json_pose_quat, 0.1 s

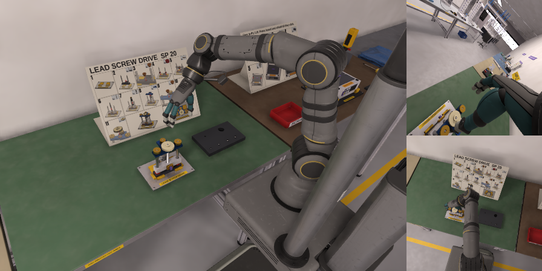R 379 220 261, -1 2 -100, -17 98 2, 70, tips 13 -2 105, 20 80 106, 5 81 106. Base. Camera -170 599 788, 57 -49 -66, -59 -80 9
{"arm": {"position": [0.379, 0.220, 0.261], "rotation": [0.004, 0.087, -0.996, -0.011], "gripper": 0.070, "thumb": [0.013, -0.002, 0.105], "index": [0.020, 0.080, 0.106], "middle": [0.005, 0.081, 0.106]}, "base": [0.000, 0.000, 0.000]}

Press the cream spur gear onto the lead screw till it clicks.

{"done": true}
